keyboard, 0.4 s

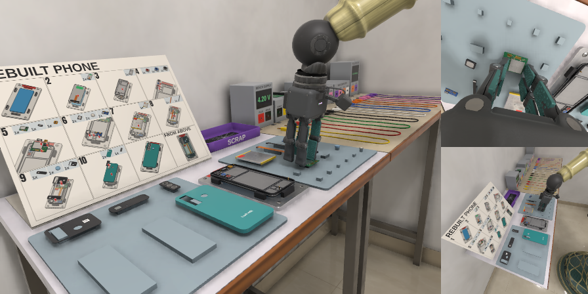R 162 225 651, -10 99 10, -70 0 -71, 32. Camera 1140, -2 29 96, 100 7 0

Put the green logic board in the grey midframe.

> x8
